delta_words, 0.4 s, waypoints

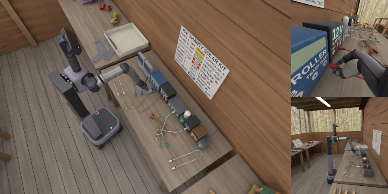R 106 1490 974, 60 73 33, 48 0 -88, 3, tips 14 28 104, 13 49 105, 6 38 53, -9 36 47. Base. Camera 2340, 1 86 52, 100 -1 0

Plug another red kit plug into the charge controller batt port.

R right 8 down 1 away 5 cw 1 tipleft 1 close 3t501511496i502489496m500500500r500500500 B500500500
